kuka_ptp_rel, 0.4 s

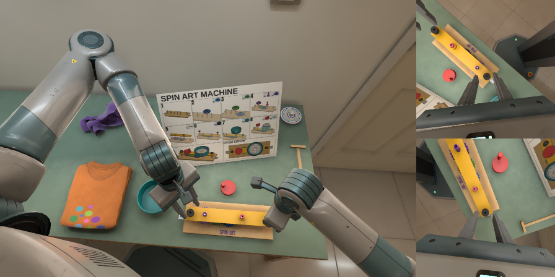R joints 61 48 -68 133 -105 102 -6, 441 -220 105, 0 1 -100, 100 -8 0, 43. L joints 90 23 -106 141 -107 66 17, 330 7 113, -6 -25 -97, -97 23 0, 42. Torso joints 633. Base. Camera 217 -143 832, 43 27 -86, 52 -86 -2

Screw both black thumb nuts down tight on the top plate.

R: PTP_REL {A1 -0.12, A2 -0.16, A3 0.00, A4 -0.07, A5 -0.16, A6 0.06, A7 0.03}
L: PTP_REL {A1 2.03, A2 -8.81, A3 -1.67, A4 -3.33, A5 4.77, A6 6.65, A7 10.85}
SET_torso({t1 0.9})
